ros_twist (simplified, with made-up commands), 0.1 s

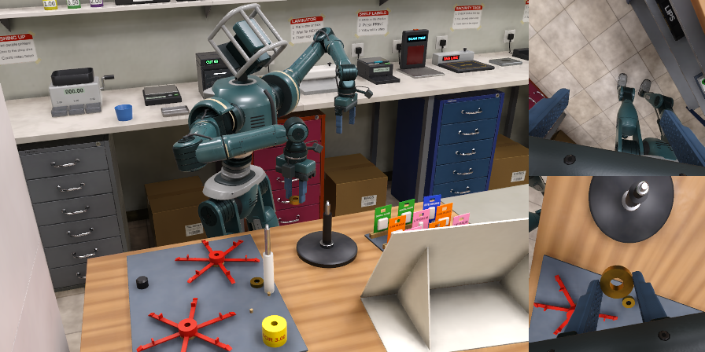R 425 -322 221, -1 0 -100, 99 -13 -1, 38. L 328 257 244, 0 0 -100, 0 -100 0, 110. Base. Camera 1074 -1483 907, -49 76 -42, 85 53 -3

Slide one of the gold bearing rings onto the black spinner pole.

right_twist: {linear: {x: 0.124, y: 0.179, z: 0.077}, angular: {x: -0.04, y: -0.02, z: 0.11}}
right_gripper: {position: 0.001}
left_twist: {linear: {x: 0.000, y: 0.000, z: 0.000}, angular: {x: 0.00, y: 0.00, z: 0.00}}
left_gripper: {position: 0.110}
cmd_vel: {linear: {x: 0.000, y: 0.000}, angular: {z: 0.00}}
